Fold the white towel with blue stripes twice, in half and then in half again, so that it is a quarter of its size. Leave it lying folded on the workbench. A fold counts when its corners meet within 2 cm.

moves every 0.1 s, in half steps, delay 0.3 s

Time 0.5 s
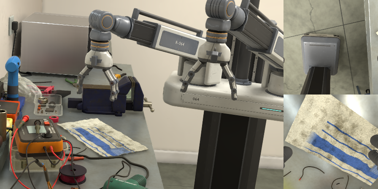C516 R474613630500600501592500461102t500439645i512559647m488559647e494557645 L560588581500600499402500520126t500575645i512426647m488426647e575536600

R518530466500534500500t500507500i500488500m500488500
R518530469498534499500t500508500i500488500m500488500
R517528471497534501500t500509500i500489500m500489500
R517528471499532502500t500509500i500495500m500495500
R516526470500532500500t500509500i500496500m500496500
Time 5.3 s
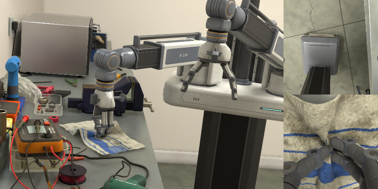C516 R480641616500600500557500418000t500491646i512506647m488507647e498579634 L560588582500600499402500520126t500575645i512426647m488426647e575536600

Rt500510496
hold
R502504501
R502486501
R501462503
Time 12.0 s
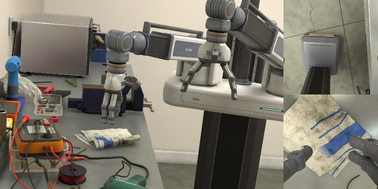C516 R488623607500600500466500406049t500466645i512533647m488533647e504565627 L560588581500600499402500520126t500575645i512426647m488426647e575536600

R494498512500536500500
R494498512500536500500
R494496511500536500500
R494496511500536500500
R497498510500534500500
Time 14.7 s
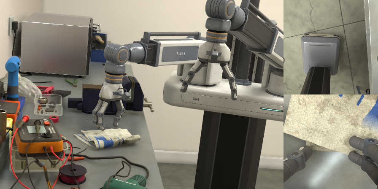C516 R485639630497600497431495428049t500466645i512533647m488533647e506577649 L560588582500600499402500520126t500575645i512426647m488426647e575536600

R501508498
hold
hold
Rt500480500i500513500m500520500
R500506500t500467497
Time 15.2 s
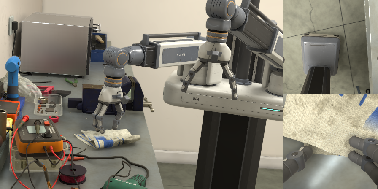C516 R485641630497600497431496428049t500466645i512533647m488533647e505579649 L560588582500600499402500520126t500575645i512426647m488426647e575536600

Rt500467497
Rt500468494
Rt500481496
Rt500502501
R502502501t500518504
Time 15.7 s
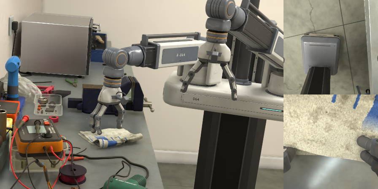C516 R485641630497600497431496428093t500437643i512543647m488551647e505579649 L560588581500600499402500520126t500575645i512426647m488426647e575536600

Rt500521504
Rt500533503
Rt500533501
Rt500532499
Rt500530496
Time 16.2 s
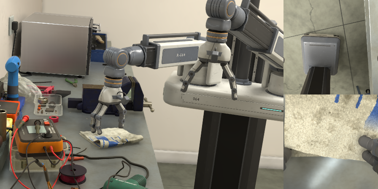C516 R485641630498600498430497428089t500442644i512546647m488552647e505579649 L560588582499600499402500520126t500575645i512426647m488426647e575536600

Rt500515498
Rt500494502
Rt500475503
Rt500463502
Rt500463500
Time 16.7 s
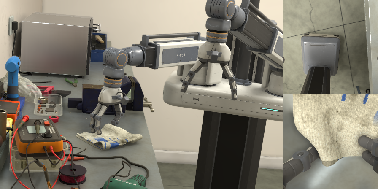C516 R485641630497600497431496428054t500477642i512545646m488552647e506579649 L560588582500600499402500520126t500575645i512426647m488426647e575536600

Rt500463496
Rt500466492
Rt500479495
Rt500505502
R500490500500498500500t500522506
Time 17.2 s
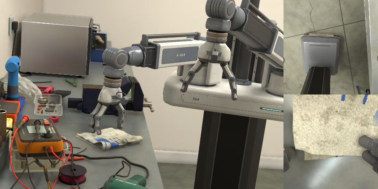C516 R485641630497600497431496428103t500429641i512546646m488552647e505579649 L560588582500600499402500520126t500575645i512426647m488426647e575536600

R497472501501494498500t500525505
R490468497503488499500t500524503
R481482493503478499500t500511501
R481496493501478498500t500503500
R490500497501488498500t500498500
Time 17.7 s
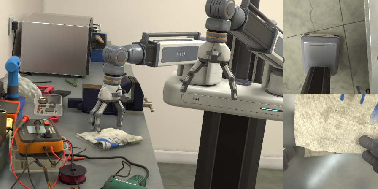C516 R484637630497600497434496425085t500447645i512546647m488553647e504576648 L560588582500600499402500520126t500575645i512426647m488426647e575536600

hold
hold
hold
R503508499
R501516498
R499518497
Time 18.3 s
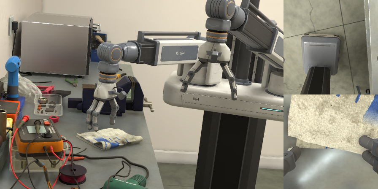C516 R481637628499600498442497419082t500450646i512546647m488553647e501576647 L560588581500600499402500520126t500575645i512426647m488426647e575536600

R499514497
R502508501
hold
hold
hold
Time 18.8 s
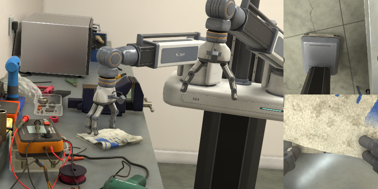C516 R481641628499600498442498419083t500449645i512546647m488553647e500579646 L560588582500600499402500520126t500575645i512426647m488426647e575536600

Rt500499501i500507500m500510500
hold
hold
Rt500498501i500502500
hold
